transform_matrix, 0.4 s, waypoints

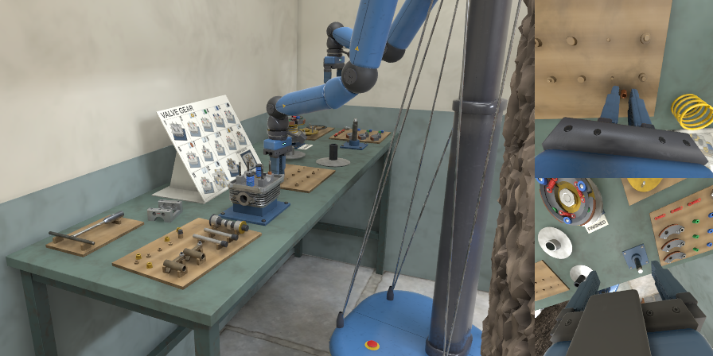R 562 -394 265, 0 0 -100, 0 -100 0, 94. L 445 179 29, 0 0 -100, 3 100 0, 20. Base. Camera -434 1403 484, 57 -76 -30, -80 -60 0
right matrix: 1.000 0.000 0.000 0.562 0.000 -1.000 0.000 -0.394 0.000 0.000 -1.000 0.265; gripper: 0.094
left matrix: -1.000 0.029 0.000 0.445 0.029 1.000 0.002 0.179 0.000 0.002 -1.000 0.029; gripper: 0.020
base: 0.000 0.000 0.000

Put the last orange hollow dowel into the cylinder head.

right matrix: 1.000 0.000 0.000 0.562 0.000 -1.000 0.000 -0.393 0.000 0.000 -1.000 0.265
left matrix: -1.000 0.030 -0.001 0.446 0.030 1.000 0.002 0.179 0.001 0.002 -1.000 0.029; gripper: 0.000
